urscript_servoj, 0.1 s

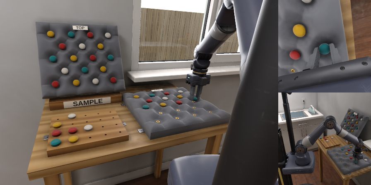R joints 4 52 71 1 57 -25, 596 -31 32, 1 1 -100, 36 -93 0, 28. Torso joints 542. Base. Camera -195 273 359, 93 -2 -37, -1 -100 5
servoj([0.0623, 0.9034, 1.2359, 0.0097, 0.9952, -0.4405])
rq_move(189)
set_torso([0.542])
set_base([0.000, 0.000, 0.0000])

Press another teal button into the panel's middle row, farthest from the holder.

servoj([0.0623, 0.9025, 1.2360, 0.0096, 0.9956, -0.4405])
rq_move(208)
set_base([0.000, 0.000, 0.0001])
